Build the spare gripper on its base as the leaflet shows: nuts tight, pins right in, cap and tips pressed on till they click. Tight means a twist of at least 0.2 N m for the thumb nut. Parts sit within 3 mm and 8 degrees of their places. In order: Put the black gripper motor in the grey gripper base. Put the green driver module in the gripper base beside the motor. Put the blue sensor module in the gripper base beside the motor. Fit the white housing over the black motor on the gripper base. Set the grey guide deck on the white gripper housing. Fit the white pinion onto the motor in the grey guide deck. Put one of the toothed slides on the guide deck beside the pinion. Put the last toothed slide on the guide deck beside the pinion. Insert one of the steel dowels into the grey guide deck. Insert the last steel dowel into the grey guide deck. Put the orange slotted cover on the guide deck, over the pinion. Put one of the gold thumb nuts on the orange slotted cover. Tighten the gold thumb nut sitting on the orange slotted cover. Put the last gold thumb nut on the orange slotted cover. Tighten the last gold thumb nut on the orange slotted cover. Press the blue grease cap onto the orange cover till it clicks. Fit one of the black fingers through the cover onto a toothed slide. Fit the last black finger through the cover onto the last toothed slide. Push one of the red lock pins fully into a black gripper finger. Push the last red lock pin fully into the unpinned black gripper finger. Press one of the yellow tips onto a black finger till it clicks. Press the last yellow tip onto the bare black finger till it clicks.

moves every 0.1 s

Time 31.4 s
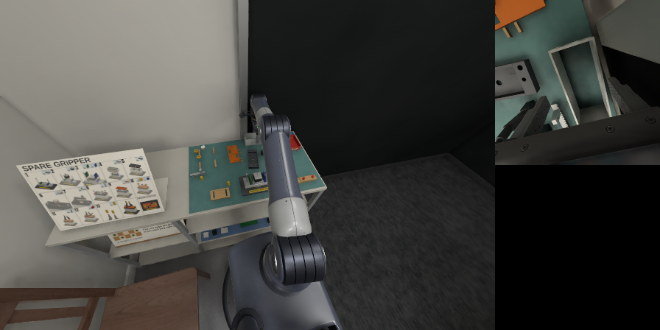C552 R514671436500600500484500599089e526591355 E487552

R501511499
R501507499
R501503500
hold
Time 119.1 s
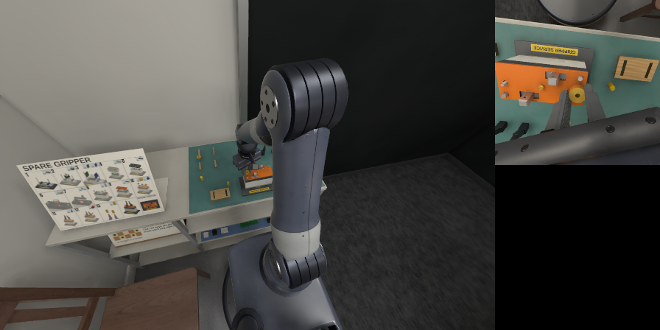C552 R501653357500600500418500443022e523534303 E487552

R501501501500506500500
hold
hold
R501501501500499500510
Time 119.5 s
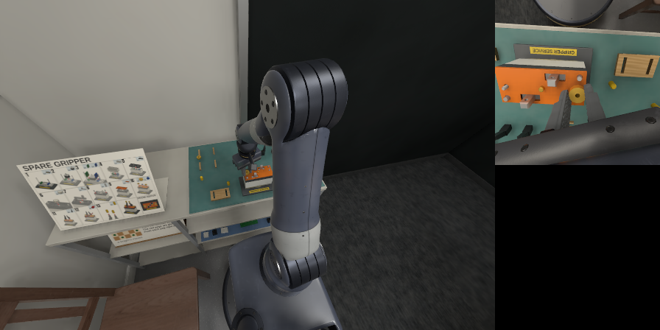C552 R501653357500600500417500445022e523534304 E487552

R501501501500499500509
R501501500
R501500499500500500500
R501500499500498500500
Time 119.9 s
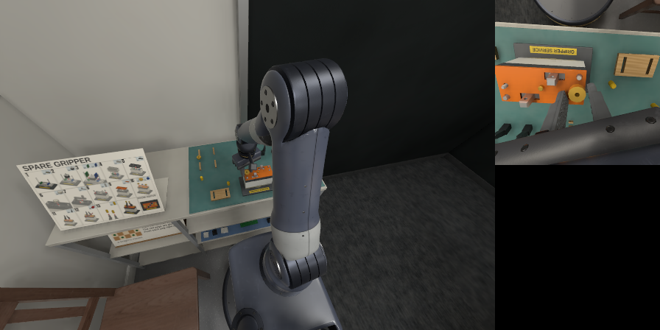C552 R501653357500600500417500444031e523534303 E487552

R502501500500488500500
R502501500500475500500
R501501500500459500500
R501501499500448500500
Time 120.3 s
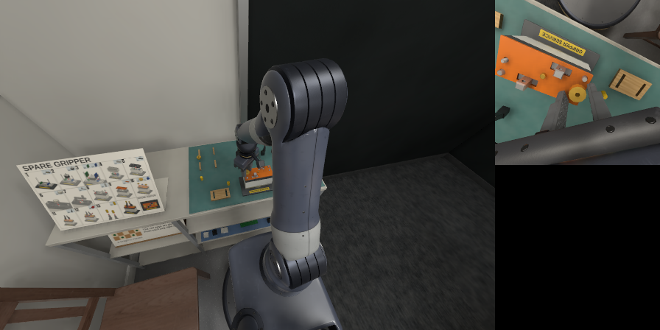C552 R501653357500600500451501413031e523534303 E487552

R501501500500442501500
R502501500500441501500
R502501500500441500500
R501500500500441500500
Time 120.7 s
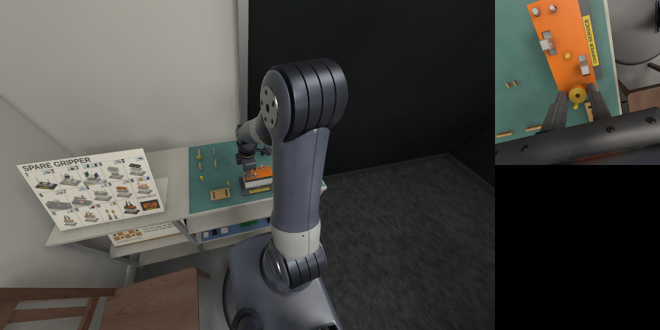C552 R501653357500600500536500407031e523534303 E487552

R501500500500442500500
R501501500500441500500
R501501500500442500500
R501501500500441500500
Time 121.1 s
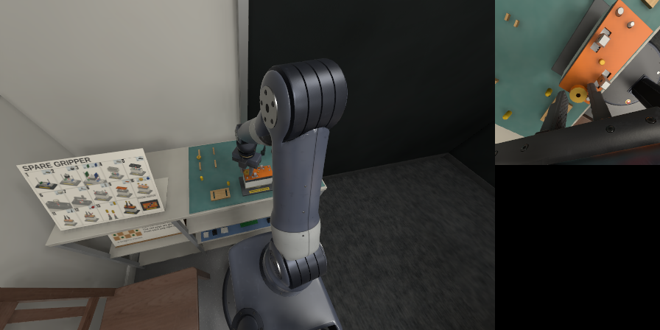C552 R501653357500600500595500469031e523534303 E487552

R502501499500441500500
R502501499500440500500
R502500500500441500500
R501500500500441500500
